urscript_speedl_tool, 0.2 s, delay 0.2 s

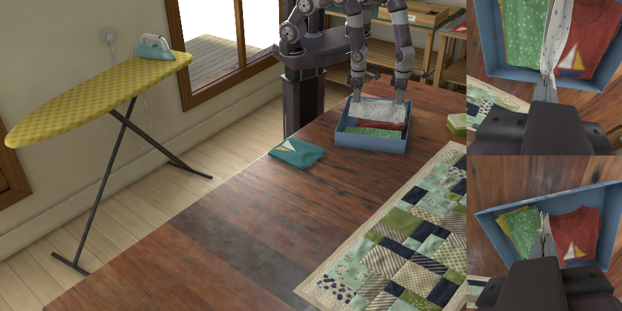R 490 1052 1940, 0 100 0, 38 0 92, 7. L 665 1041 1871, 0 100 -1, 38 1 92, 4. Base. Camera 1214, -5 56 83, 100 9 0

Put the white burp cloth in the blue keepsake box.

speedl(in_tool([-0.001, -0.040, 0.085, 0.00, 0.03, -0.03]), a=5) # right
rq_move(239) # right
speedl(in_tool([0.002, -0.038, 0.082, 0.00, 0.00, -0.01]), a=5) # left
rq_move(239) # left
set_base([0.000, 0.000, 0.00])
